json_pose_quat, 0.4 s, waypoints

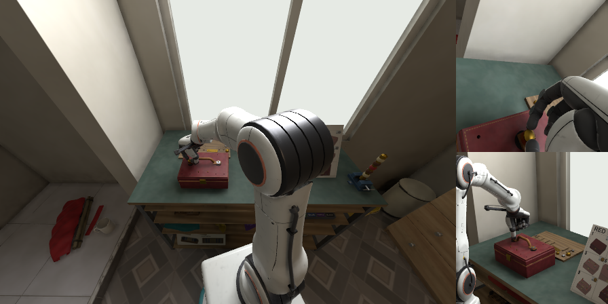R 629 151 121, 2 1 -100, 93 38 2, 4, tips 19 47 155, 31 83 158, 9 63 99, -14 59 88, -31 58 79. Base. Camera 21 132 708, 70 -22 -67, -30 -95 0
{"arm": {"position": [0.629, 0.151, 0.121], "rotation": [0.007, 0.558, 0.829, 0.010], "gripper": 0.004, "thumb": [0.019, 0.047, 0.155], "index": [0.031, 0.083, 0.158], "middle": [0.009, 0.063, 0.099], "ring": [-0.014, 0.059, 0.088], "little": [-0.031, 0.058, 0.079]}, "base": [0.000, 0.000, 0.000]}

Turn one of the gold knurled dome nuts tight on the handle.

{"arm": {"position": [0.630, 0.150, 0.120], "rotation": [0.006, 0.559, 0.829, 0.010], "thumb": [0.024, 0.044, 0.154], "index": [0.026, 0.085, 0.157], "little": [-0.030, 0.058, 0.079]}}
